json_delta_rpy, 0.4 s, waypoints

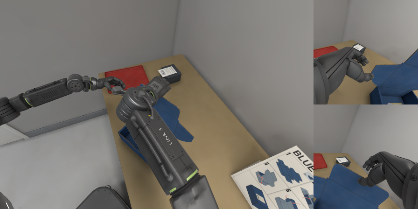R 626 13 1177, 37 26 -89, 92 1 39, 32, tips 13 17 105, 18 62 105, 4 62 105, -11 62 102, -23 64 92. L 612 227 1037, 26 -86 -45, -96 -28 -2, 31, tips 13 -18 104, 17 -62 106, 4 -61 106, -11 -62 102, -23 -64 92. Base. Camera 354 -208 1571, 46 36 -81, 64 -77 2

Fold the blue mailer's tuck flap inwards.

{"right": {"position": {"x": 0.8, "y": -0.2, "z": -1.6}, "rotation": {"roll": 0.2, "pitch": -0.2, "yaw": -0.1}, "grip": 0.39, "thumb": {"thumb_x": 0.1, "thumb_y": 0.0, "thumb_z": 0.0}, "index": {"index_x": 0.0, "index_y": -0.8, "index_z": -0.2}, "middle": {"middle_x": 0.0, "middle_y": -0.6, "middle_z": -0.4}, "ring": {"ring_x": 0.0, "ring_y": 0.6, "ring_z": 0.0}, "little": {"little_x": 0.1, "little_y": 0.0, "little_z": 0.0}}, "left": {"position": {"x": 18.5, "y": -9.0, "z": 1.0}, "rotation": {"roll": -0.4, "pitch": 0.5, "yaw": -1.4}, "thumb": {"thumb_x": 0.1, "thumb_y": 0.2, "thumb_z": 0.0}, "index": {"index_x": 0.0, "index_y": -0.1, "index_z": 0.0}, "ring": {"ring_x": 0.0, "ring_y": 0.1, "ring_z": 0.0}, "little": {"little_x": 0.1, "little_y": 0.0, "little_z": 0.0}}, "base": {"forward": -0.6, "left": -0.8, "turn_left": 0.0}}
